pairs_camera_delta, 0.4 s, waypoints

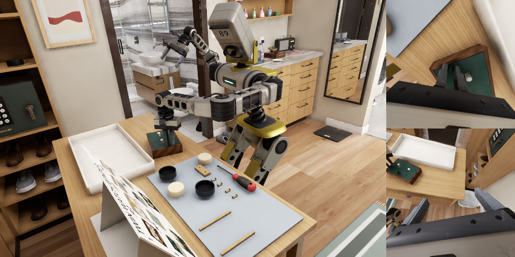R -137 -394 1431, -58 82 -3, -74 -51 44, 110. L -105 62 1118, 8 90 43, -95 -6 31, 16. Base. Camera 1408, -8 -90 -43

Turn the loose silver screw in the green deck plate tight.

R: position x=-1 y=+0 z=-1 | L: position x=+1 y=+0 z=+0 rotation rx=-2.8 ry=-30.0 rz=-14.4 grip=-15 | base forward=+0 left=+0 turn_left=+0.0
